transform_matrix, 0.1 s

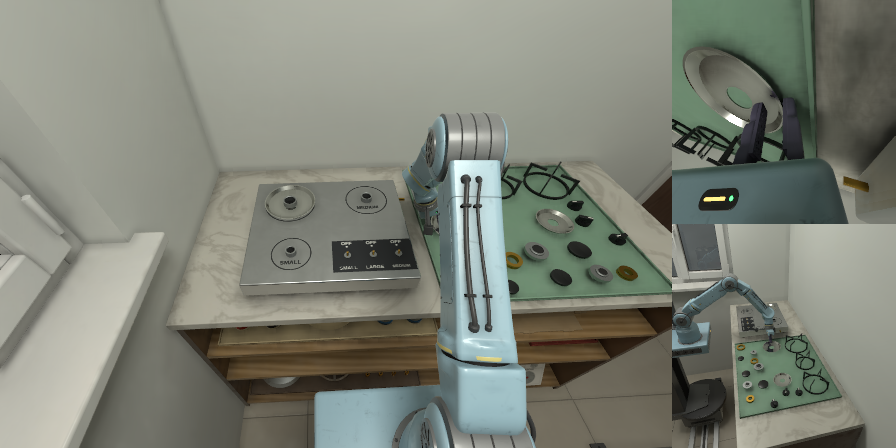R 623 -139 881, -1 -34 -94, 0 94 -34, 20. Base. Camera 20 180 1542, 68 -4 -73, -5 -100 0
matrix: -1.000 0.002 -0.008 0.623 0.005 0.939 -0.344 -0.139 0.007 -0.344 -0.939 0.881; gripper: 0.020
base: 0.000 0.000 0.000

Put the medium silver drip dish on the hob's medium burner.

matrix: -1.000 0.002 -0.008 0.623 0.004 0.939 -0.344 -0.139 0.007 -0.344 -0.939 0.881; gripper: 0.000
